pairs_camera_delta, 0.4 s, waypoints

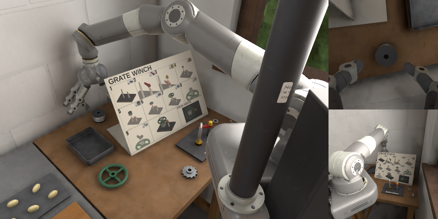R -281 -34 1093, 0 81 59, -87 30 -40, 78, tips 0 -52 176, 30 122 159, 0 50 178, -30 125 157. Base. Camera 726, 2 -80 -60

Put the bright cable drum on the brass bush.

position x=-6 y=+27 z=+15 rotation rx=+0.8 ry=-0.7 rz=+0.8 grip=-1 thumb thumb_x=+0 thumb_y=+0 thumb_z=+0 index index_x=+0 index_y=+3 index_z=-3 middle middle_x=+0 middle_y=+0 middle_z=+0 ring ring_x=+0 ring_y=+0 ring_z=+0 | base forward=+0 left=+0 turn_left=+0.0
